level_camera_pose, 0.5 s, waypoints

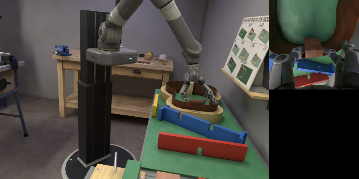R 361 387 1030, 20 97 -15, 96 -22 -16, 56, tips 0 -42 176, 30 95 176, 0 37 178, -30 95 176. Base. Camera 1346, 2 32 95, 100 -7 0
R590597507520597485596478484056t500500500i500500500m500500500r500500500 B500500500

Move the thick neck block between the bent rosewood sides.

R590599506519597485596478484040t500516497m500478494
